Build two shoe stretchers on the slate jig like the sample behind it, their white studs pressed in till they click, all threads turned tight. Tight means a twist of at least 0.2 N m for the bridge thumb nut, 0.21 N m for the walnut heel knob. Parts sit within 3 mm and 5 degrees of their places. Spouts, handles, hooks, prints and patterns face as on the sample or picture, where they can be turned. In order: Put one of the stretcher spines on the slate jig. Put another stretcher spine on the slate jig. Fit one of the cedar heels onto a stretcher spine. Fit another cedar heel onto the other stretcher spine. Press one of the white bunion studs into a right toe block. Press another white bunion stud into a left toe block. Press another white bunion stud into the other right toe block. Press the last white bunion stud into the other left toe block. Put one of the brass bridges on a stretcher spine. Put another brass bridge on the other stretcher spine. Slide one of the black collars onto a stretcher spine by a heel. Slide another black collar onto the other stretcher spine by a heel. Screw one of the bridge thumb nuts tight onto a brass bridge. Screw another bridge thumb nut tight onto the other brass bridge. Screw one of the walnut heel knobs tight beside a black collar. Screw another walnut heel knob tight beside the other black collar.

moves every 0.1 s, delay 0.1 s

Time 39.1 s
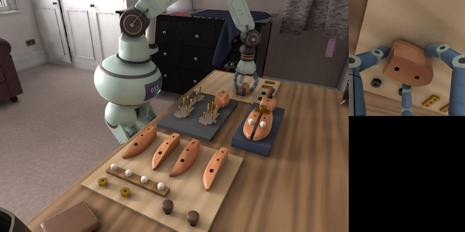C530 R585627539500600500549500587068t500460647i538522647m463521647e533493539

Rt500506500i495497500m505498500
Rt500501500i499499500m501500500
Rt500504498i494497498m506496498
Rt500508498i488494497m512493497
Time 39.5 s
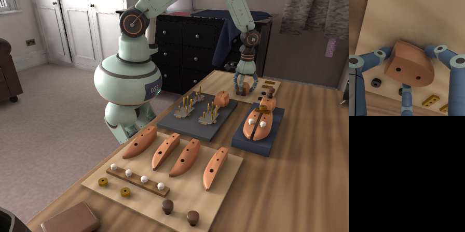C530 R585627539500600500549500587063t500463647i535520647m465520647e533493539

Rt500511497i484492496m515491496
R500498500i485492496
R499490500m515493496
R496481499
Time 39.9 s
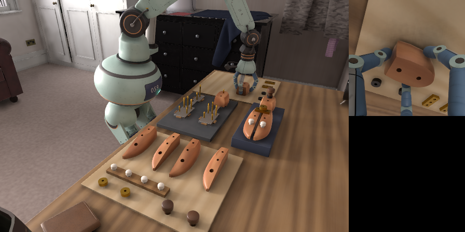C530 R584627539500600500549500587059t500465646i534519646m466518646e533493539

R487473494
R475470489i485494496m515494496
R464473485
R456480481
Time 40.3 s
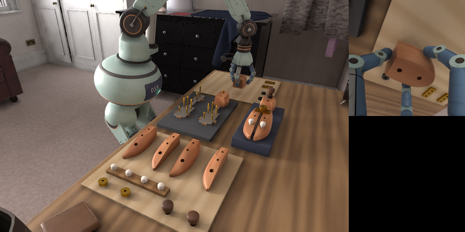C530 R577615536501600500549500587059t500465646i534519646m466518646e525484538

R453484480
R453484480i484494496m516495496
R453484480
R453484481
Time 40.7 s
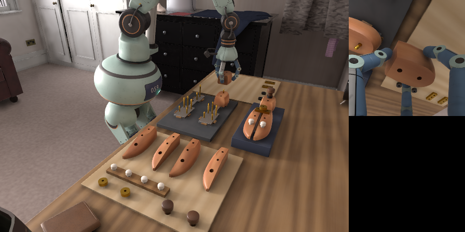C530 R556607527501600500549500587059t500466646i534519646m467519646e511472534

R454484480
R454485480
R457490482501500501500
R463498485
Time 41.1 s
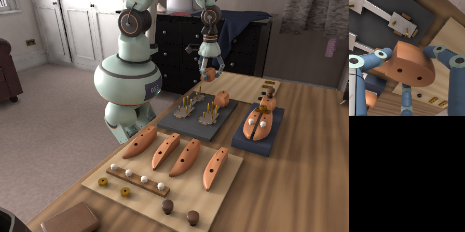C530 R538601520501600500549499587058t500466646i534519646m467519646e495463532

R478507490i483495496
R492513496
R499510499
hold
